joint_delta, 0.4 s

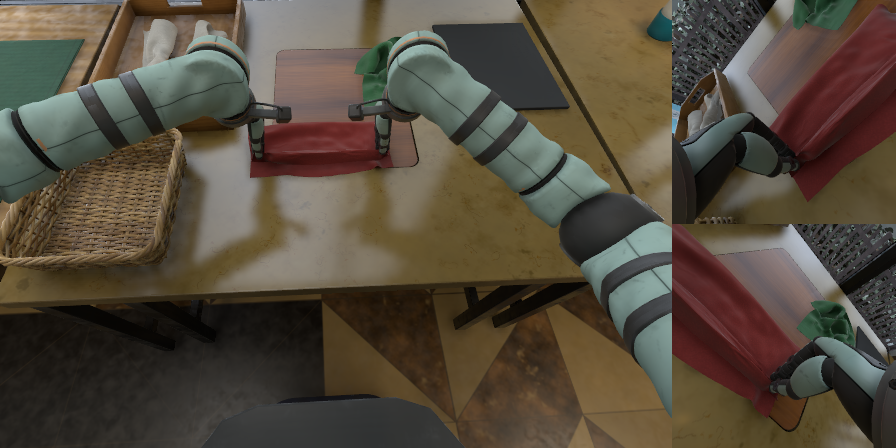R joints 66 33 -38 86 73 -109 82, 619 -115 24, -22 0 -98, 98 0 -22, 0, tips 12 32 105, 18 42 105, 3 40 105. L joints 81 43 -65 86 81 -90 88, 619 107 23, -21 0 -98, -98 0 21, 0, tips 12 -30 105, 14 -42 105, 3 -40 106. Torso joints 143. Base. Head -3 46. Camera 207 -4 483, 48 -4 -88, -5 -100 1

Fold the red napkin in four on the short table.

R483508499531470519505500t502518493i498490496m501495497 L493508496528470503523500t503482494i502512495m500505498 B500500500
